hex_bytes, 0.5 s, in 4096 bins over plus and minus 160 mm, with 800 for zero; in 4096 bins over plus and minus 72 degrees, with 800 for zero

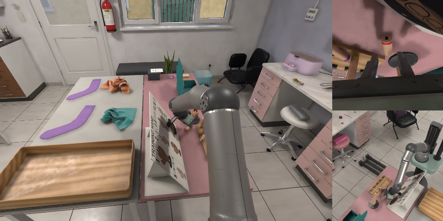R 130 650 698, 36 87 33, -68 0 74, 39. Camera 704, 0 62 79, 100 0 0

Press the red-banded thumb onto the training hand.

85D8059AE80780180DA53
